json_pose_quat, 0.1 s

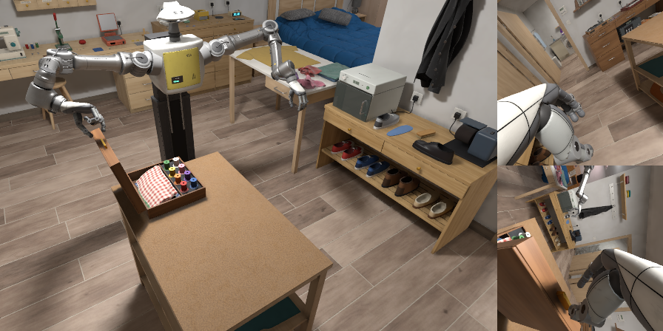R 582 -599 384, 65 15 -75, 2 98 21, 19, tips 14 26 134, 17 75 135, 7 47 80, -11 43 71. L 564 497 193, 9 -6 -99, -99 -9 -9, 50, tips 13 -18 134, 25 -83 136, 7 -83 135, -11 -84 131. Base. Camera 1834 -769 1054, -65 48 -59, 58 82 2
{"right": {"position": [0.582, -0.599, 0.384], "rotation": [0.343, 0.046, 0.933, 0.095], "gripper": 0.019, "thumb": [0.014, 0.026, 0.134], "index": [0.017, 0.075, 0.135], "middle": [0.007, 0.047, 0.080], "ring": [-0.011, 0.043, 0.071]}, "left": {"position": [0.564, 0.497, 0.193], "rotation": [0.008, -0.737, 0.673, -0.054], "gripper": 0.050, "thumb": [0.013, -0.018, 0.134], "index": [0.025, -0.083, 0.136], "middle": [0.007, -0.083, 0.135], "ring": [-0.011, -0.084, 0.131]}, "base": [0.000, 0.000, 0.000]}

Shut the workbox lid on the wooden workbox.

{"right": {"position": [0.583, -0.599, 0.384], "gripper": 0.017, "thumb": [0.014, 0.029, 0.134], "index": [0.016, 0.074, 0.135]}, "left": {"position": [0.564, 0.496, 0.194], "index": [0.025, -0.083, 0.135], "middle": [0.007, -0.084, 0.136]}}
